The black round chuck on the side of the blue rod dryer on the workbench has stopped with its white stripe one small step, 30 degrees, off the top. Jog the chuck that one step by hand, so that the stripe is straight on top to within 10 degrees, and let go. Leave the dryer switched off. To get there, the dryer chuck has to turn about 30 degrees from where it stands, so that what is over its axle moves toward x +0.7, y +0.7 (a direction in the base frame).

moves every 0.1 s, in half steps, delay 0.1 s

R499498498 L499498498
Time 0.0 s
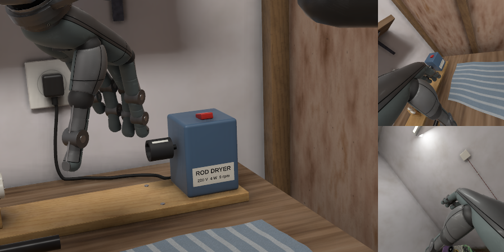C515 R738518384481518597594475523114t518487647i525624648m505625649r485625645l467623622e696526247 L474545412500600500458500409114t518513647i525376648m505376649r485375645l467377622e399438365

L501496506502496499500t500497501i500504501m500504500r500504500l500503501
L503494521505492497500t500495501i500505501m500505500r500505500l500504502
L507492541513484494500t500492501i500506500m500508500r500508500l500505503
L509492560518476491500i500504500l500506503
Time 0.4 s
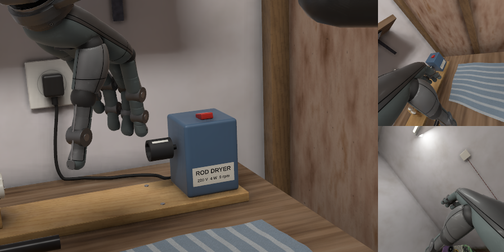C515 R738518384481518597594475523114t518487647i525624648m505625649r485625645l467623622e696526247 L474545414501600501460501408111t518509648i525381650m505380649r485379645l467380624e399440364

L512492574522470490500t500496500i500504500m500505500r500505500
L513494582522468490500t500496500i500505500m500505500r500505500l500505502
L517496585522468490500t500496500m500505500r500505500l500505502
L517498585523468489500t500496500i500504500m500505500r500505500
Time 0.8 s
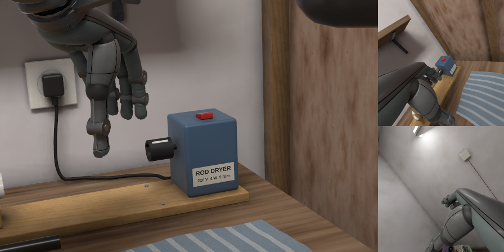C515 R738518384481518597594475523114t518487647i525624648m505625649r485625645l467623622e696525247 L476544426505599513476513404097t518502648i525387649m505387649r485386645l467387627e395463355

L519500584524468490500t500496500i500504500m500505500r500505500l501504502
L517502585524466490500t500496500i500505500m500505500r500505500l501503501
L517506585524466490500t500496500i500504500m500505500r500505500l501505501
L515510586523466489500t500496500i500504500m500505500r500505500l500504501
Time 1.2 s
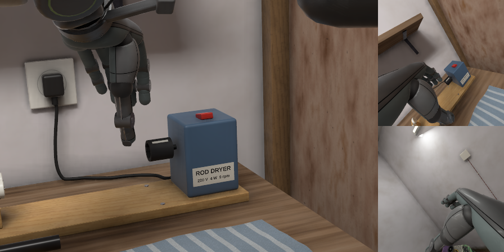C515 R738518384481518597594475523114t518487647i525624648m505625649r485625645l467623622e696526247 L479544441507596526495526404087t518497648i525392649m505393649r485392645l467392629e401492353

L514518584524468490500t500497500i500505500m500505500r500505500l500504501
L515524582524466490500t500496500i500505500m500505500r500505500l500503500
L512532576524468490500t500494500i500505500m500505500r500505500l500505500
L511538568522470491500t500496500i500505500m500505500r500505500
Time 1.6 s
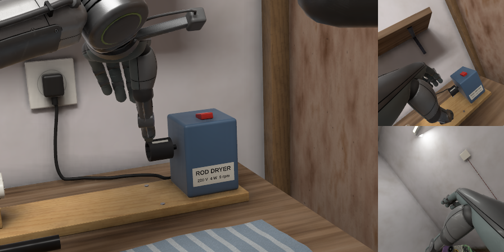C515 R738518384481518597594475523114t518487647i525624648m505625649r485625645l467623622e696525247 L482547456506592539514538408076t518493648i525398649m505399649r485399645l468398630e415518353

L507540552521474492500t500497500i500505500
L505538538517478494500t500497500
L502528521t500496500
Lt500498500i500501500m500501500
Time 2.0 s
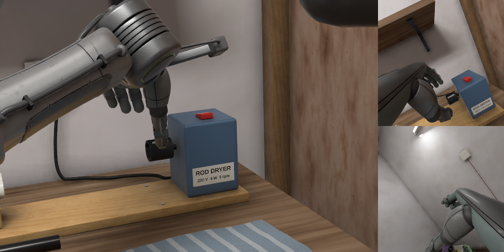C515 R738518384481518597594475523114t518487647i525624648m505625649r485625645l467623622e696525247 L483553465504587549528546416067t518488648i525403649m505403649r485403645l467400630e432535352

R498498496 Lt500491499i500506499m500503499
L497500499502498499500t499500500i500501500m500501500
Lt499500500i500498500m500499500
Lt500503500
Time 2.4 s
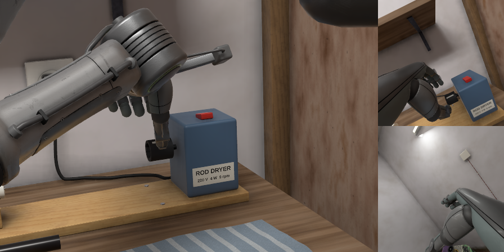C515 R738518384481518597594475523114t518487647i525624648m505625649r485625645l467623622e696525247 L483554466504586550530547417060t518483648i525406649m505405649r485403645l467400630e435538351

L498502501t500498500i500501500m500502500r500502500l500502500
L500514509t500495500i500504500m500502500r500503500l500503500
L502528519t500498500i500501500m500501500r500501500l500501500
L505542529t500497500i500503500m500503500r500504500l500503500
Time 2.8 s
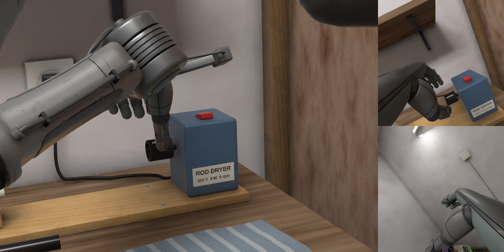C515 R738518384481518597594475523114t518487647i525624648m505625649r485625645l467623622e696525247 L483555467504586550531547417058t518482648i525406649m505405649r485405645l467403630e436539351

L506550530t500498500m500501500r500506500l500506500
L505548529t500492499i500505500m500502500
L503542525t500498500i500502500m500502500r500501500l500501500
L502530517t500496500i500504500m500506500r500502500l500502500
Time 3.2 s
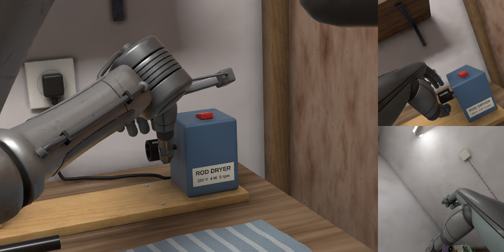C515 R739518384481518597594475523114t518487647i525624648m505625649r485625645l467623622e696525247 L484563472504586550531547417051t518477648i525410649m505407649r485410645l467408630e441542352

L500520509t500495500i500507500m500508500r500506500l500505500
L500510504t500491500i500510500m500510500r500509500l500509500
L498502501t500499500i500501500m499500500r500505500l500505500
Lt500494499i500502499m500501500r500505500l500505500
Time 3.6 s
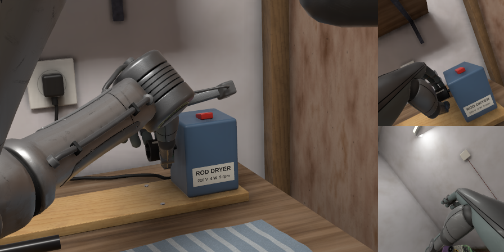C515 R738518384481518597594475523114t518487647i525624648m505625649r485625645l467623622e696525247 L485567474504586550531547417036t518471648i525417649m505417649r485417645l467414630e444544352

Lt501489497i500506498m500503499l500503500
Lt501484497i500509499m500506499
L499498498499500498500i500507499r500502500l500502500
L498498501494500496500i500508499r500502500l500502500
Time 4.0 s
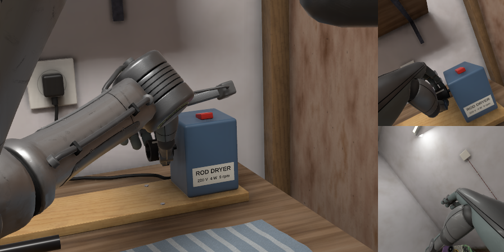C515 R738518384481518597594475523114t518487647i525624648m505625649r485625645l467623622e696525247 L485567474504586550531547417030t518466647i525419649m505418648r485420645l467418630e444544353

L497498504486500494500t501488497i500509498m500504499r500503500l500503500
L496496506473500491500t501488497
L496496506465500488500t501487497r500502500l500502500
L495496507460500486500
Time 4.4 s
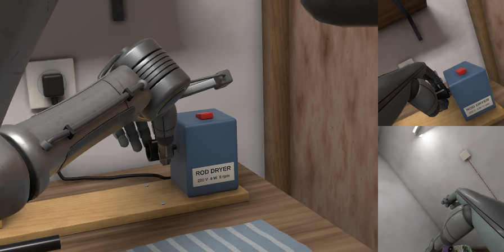C515 R739518384481518597594475523114t518487647i525624648m505625649r485625645l467623622e696525247 L485567474507590543532538414029t518466647i525419649m505419649r485423645l467421630e442542356

L495496507457500485500
L495498507457502485500
L495498507460502486500t501491498i500506499m500503500
L496498506468500489500t500497500i500502500m500501500
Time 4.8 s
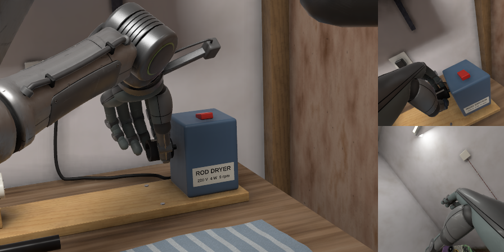C515 R739518384481518597594475523114t518487647i525624648m505625649r485625645l467623622e696525247 L484566474514597521534515407029t518466647i525419649m505419649r485424645l467422630e437534367

L497498504476500492500t500501500i500499500m500499500
Lr500499500l500499500
L499500498492500497500i500499500m500498500r500498500l500498500
L499498498t500501500i500499500
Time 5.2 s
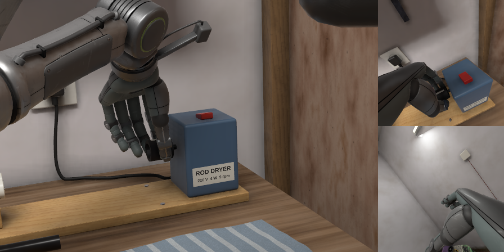C515 R738518384481518597594475523114t518487647i525624648m505625649r485625645l467623622e696525247 L484566475519598509535502406033t518468648i525418649m504418649r485424645l467421630e435529374

Lt500503500i500496500m500496500r500496500l500496500
Lt500507500i500494500m500496500r500493500l500493500
Li500496500r500491500l500490500
Lr500493500l500493500
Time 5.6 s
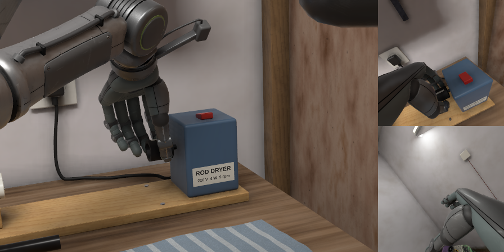C515 R738518384481518597594475523114t518487647i525624648m505625649r485625645l467623622e696525247 L484566475519598508535501406041t518473648i525413649m504414649r485418645l467415630e435528375

hold
L496498497
hold
hold
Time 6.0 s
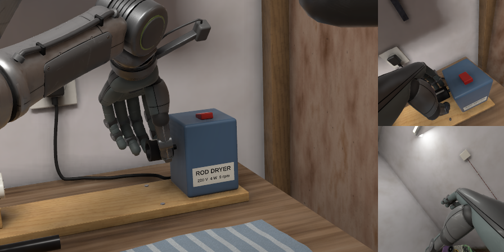C515 R738518384481518597594475523114t518487647i525624648m505625649r485625645l467623622e696525247 L484566475519598508535501406044t518475648i525413649m504413649r485412645l467410630e435528375

hold
L499496498t500501500m500499500
L497484495505500502500t500504500i500497500m500497500r500497500l500497500
L496466491510500506500t500502500i500499500m500498500r500498500l500498500
L493444481516500510500t500505500i500496500m500496500r500495500l500495500
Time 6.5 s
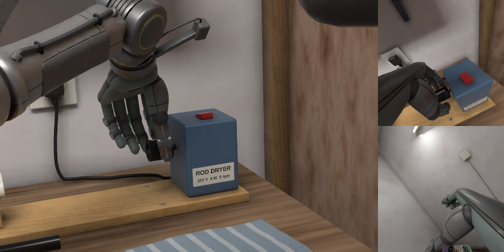C515 R738518384481518597594475523114t518487647i525624648m505625649r485625645l467623622e696525247 L484565474519598509535502406048t518477648i525411649m504411649r485411645l467408630e434528374

L495426471520500515500t500502500i500499500m500498500r500498500l501498500
L499412456526498516500t500505500i500495500m500495500r500496500l501496500
L503404441529498519500t500501500i500498500m500499500r500499500l500499500
L508408425530498521500t500504500i500495500m500496500r500496500l500496500
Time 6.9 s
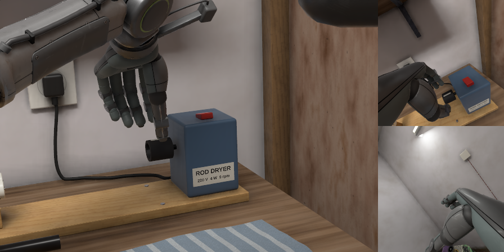C515 R738518384481518597594475523114t518487647i525624648m505625649r485625645l467623622e696525247 L483554470511597521535516407056t518481648i525408649m504407649r485407645l468404630e430526372

L513414416531498523500t500502500i500499500m500499500r500498500l500499500
L514432420527498518500t500505500i500496500m500496500r500495500l500496500
L514450433520498515500t500507500i500494500m500494500r500494500l500494500
L508472456513500509500r500494500
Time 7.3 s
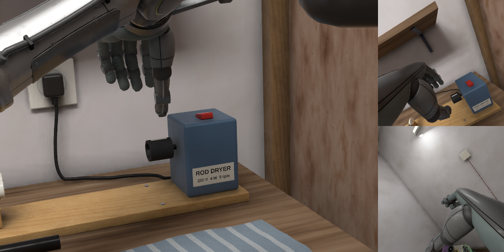C515 R738518384481518597594475523114t518487647i525624648m505625649r485625645l467623622e696525247 L485540459500593537533535412063t517484648i525404649m504404649r485403645l467401630e429529365

L503486479
hold
hold
hold
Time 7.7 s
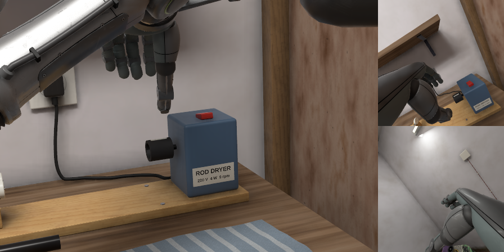C515 R739518384481518597594475523114t518487647i525624648m505625649r485625645l467623622e696525247 L485538455497591541531540414072t517489648i525400649m504400649r485398645l467396630e432532361

hold
hold
hold
hold
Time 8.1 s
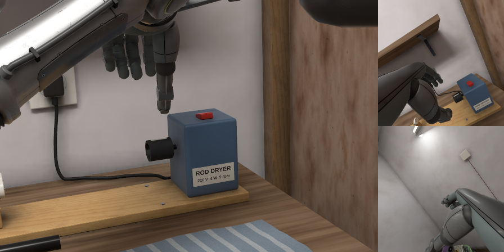C515 R738518384481518597594475523114t518487647i525624648m505625649r485625645l467623622e696525247 L485538455497591541531539414072t517489648i525400649m504400649r485398645l467396630e432532361

hold
hold
hold
hold
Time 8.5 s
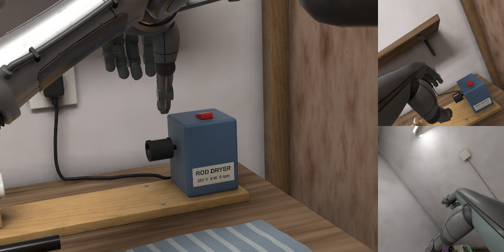C515 R738518384481518597594475523114t518487647i525624648m505625649r485625645l467623622e696525247 L485538455497591540531539414072t517489648i525400649m504400649r485398645l467396630e432532361

done
